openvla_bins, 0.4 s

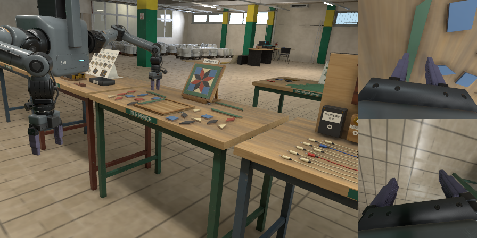R -465 95 980, -4 95 30, 34 -27 90, 94. L -176 -229 2055, -5 95 30, -70 18 -69, 40. Base. Camera 460, 5 -95 -30

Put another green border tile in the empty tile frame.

128 128 128 128 128 128 255 128 128 128 128 128 128 107 129 130 120
